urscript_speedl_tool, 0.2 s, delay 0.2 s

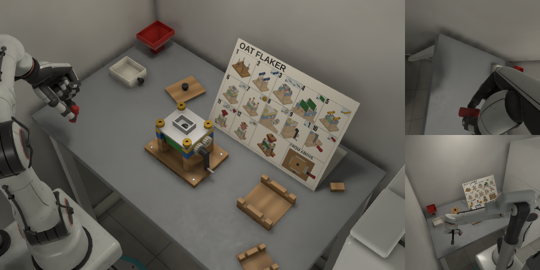R -417 1108 984, 51 80 -32, -2 38 92, 4, tips 21 48 176, 23 84 178, 10 64 89, -15 61 79, -31 60 72. Base. Camera 2101, -1 78 63, 100 2 0

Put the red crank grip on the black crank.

speedl(in_tool([-0.110, -0.073, 0.105, 0.60, 0.34, 0.25]), a=5)
rq_move(255)
set_thumb([0.005, 0.002, 0.004])
set_index([0.000, 0.000, 0.000])
set_middle([0.000, 0.000, 0.000])
set_ring([0.000, 0.000, 0.000])
set_little([0.000, 0.000, 0.000])
set_base([0.000, 0.000, 0.00])
